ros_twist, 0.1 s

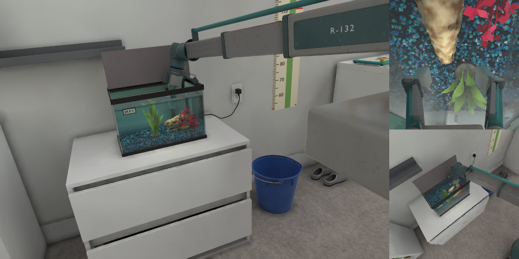R 932 259 747, 10 27 -96, -99 10 -8, 53. Camera -176 530 1061, 88 -30 -37, -35 -93 -8

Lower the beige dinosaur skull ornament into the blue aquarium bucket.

twist: {linear: {x: 0.004, y: 0.004, z: -0.025}, angular: {x: 0.04, y: -0.01, z: 0.04}}
gripper: {position: 0.053}
